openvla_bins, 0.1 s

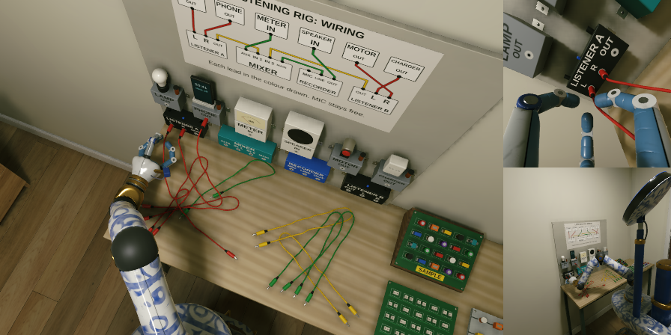R -273 -89 1283, 36 -83 42, -5 43 90, 25, tips 0 -21 133, 18 10 133, -18 11 133. Base. Camera 1282, 1 -38 -93

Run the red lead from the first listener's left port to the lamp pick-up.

124 140 122 128 127 131 46 128 128 128 128 128 128 128 128 128 128 128 128
